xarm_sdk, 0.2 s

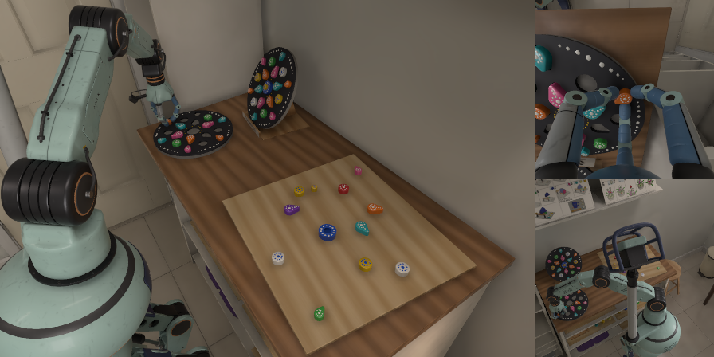R 322 537 29, 1 1 -100, 51 86 1, 21, tips 0 -18 145, 16 9 145, -16 9 145. Base. Camera 66 -633 721, 37 66 -66, 85 -52 -5
arm.set_servo_cartesian([322.0, 536.7, 29.1, 179.3, 0.3, 149.1])
arm.set_gripper_position(124)
arm.move_thumb(0.0, -17.8, 144.6)
arm.move_index(16.4, 9.2, 145.0)
arm.move_middle(-15.8, 9.5, 145.1)
base.move(0.0, 0.0, 0.0)

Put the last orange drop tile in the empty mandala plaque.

arm.set_servo_cartesian([322.0, 536.7, 30.1, 179.3, 0.3, 149.1])
arm.set_gripper_position(147)
arm.move_thumb(0.0, -20.8, 145.6)
arm.move_index(18.4, 10.2, 146.0)
arm.move_middle(-16.5, 10.2, 145.6)
base.move(0.0, -0.2, 0.0)
